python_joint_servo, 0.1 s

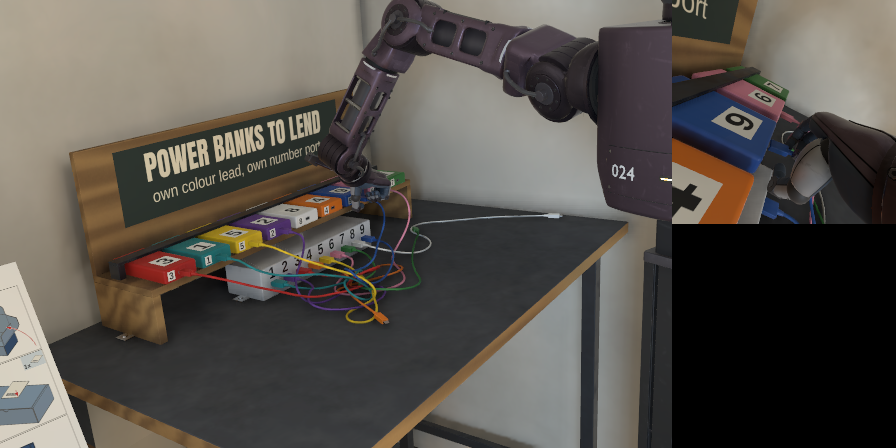R joints -14 111 -57 86 -95 62 -13, 90 -677 927, -11 -33 -94, -95 -26 20, 10, tips 14 24 91, 14 56 92, 5 37 65, -8 34 55, -18 33 49. Torso joints 692. Base. Camera 852 535 1322, -47 -83 -29, -85 51 -9
arm.servo_j([-0.242, 1.943, -0.999, 1.502, -1.661, 1.081, -0.222])
arm.gripper.move(0.010)
arm.move_thumb(0.014, 0.024, 0.091)
arm.move_index(0.014, 0.056, 0.092)
arm.move_middle(0.005, 0.037, 0.065)
arm.move_ring(-0.008, 0.034, 0.055)
arm.move_little(-0.018, 0.033, 0.049)
torso.move(0.692)
base.move(0.000, 0.000, 0.000)

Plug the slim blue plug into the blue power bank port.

arm.servo_j([-0.242, 1.942, -0.999, 1.501, -1.661, 1.081, -0.222])
arm.gripper.move(0.009)
arm.move_thumb(0.015, 0.025, 0.091)
arm.move_index(0.014, 0.054, 0.092)
arm.move_ring(-0.008, 0.034, 0.054)
arm.move_little(-0.018, 0.033, 0.050)
